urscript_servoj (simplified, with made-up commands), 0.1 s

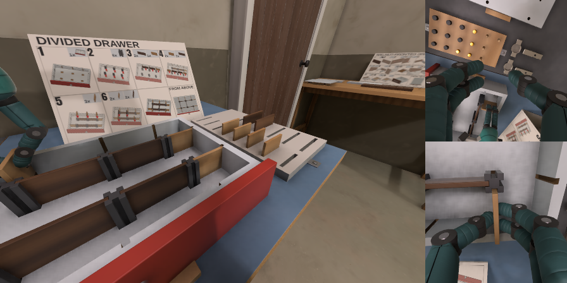R joints 107 10 -87 57 102 -78 -32, 484 131 57, -1 4 -100, -16 99 5, 0, tips 0 -9 144, 12 8 146, -12 8 146. L joints 107 97 -80 110 -69 95 61, 393 366 234, 0 -1 -100, 91 41 0, 31, tips 0 25 145, 12 -23 147, -12 -23 147. Torso joints 473. Base. Head -30 30. Camera 186 -46 189, 75 -44 -50, -50 -86 0
right: servoj([1.8624, 0.1716, -1.5135, 0.9947, 1.7776, -1.3557, -0.5544])
right: rq_move(255)
right: set_thumb([0.000, -0.009, 0.144])
right: set_index([0.012, 0.008, 0.146])
right: set_middle([-0.012, 0.008, 0.146])
left: servoj([1.8720, 1.6933, -1.4049, 1.9273, -1.2023, 1.6505, 1.0685])
left: rq_move(193)
left: set_thumb([0.000, 0.025, 0.145])
left: set_index([0.012, -0.023, 0.147])
left: set_middle([-0.012, -0.023, 0.147])
set_torso([0.473])
set_base([0.000, 0.000, 0.0000])
set_head([-0.5282, 0.5235])

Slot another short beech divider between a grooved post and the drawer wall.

right: servoj([1.8451, 0.1585, -1.5417, 0.9832, 1.7789, -1.3247, -0.5598])
right: set_thumb([0.000, 0.011, 0.133])
right: set_index([0.012, -0.010, 0.137])
right: set_middle([-0.012, -0.009, 0.138])
left: servoj([1.8700, 1.6913, -1.4065, 1.9261, -1.2030, 1.6490, 1.0681])
left: rq_move(192)
left: set_index([0.012, -0.024, 0.147])
left: set_middle([-0.012, -0.024, 0.147])
set_base([0.000, 0.000, -0.0001])
set_head([-0.5265, 0.5235])
